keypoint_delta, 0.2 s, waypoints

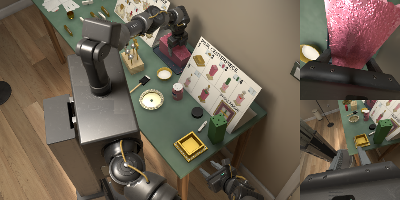R 152 1294 562, -44 57 70, 85 0 53, 45. L 70 1498 1376, -1 100 1, 82 0 57, 87. Base. Camera 1565, -5 82 57, 100 6 0

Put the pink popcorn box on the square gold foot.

R500500500 L501485502494497505497500522 B500500500
